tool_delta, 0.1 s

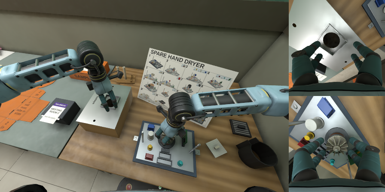R 105 500 185, -1 100 -1, 81 1 58, 59, tips 18 -38 130, 19 37 131, -19 38 131, -19 -38 131. L -165 411 314, 0 100 -1, 50 0 -87, 78, tips 19 48 131, 19 -47 131, -19 -48 131, -19 48 131. Base. Camera 1392, 0 78 63, 100 0 0

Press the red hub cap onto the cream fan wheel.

R500500499500500500501t501500500i500502500m500500500r500501500 L500500500500500500501t500500500i500500500m500500500r500500500 B500500500
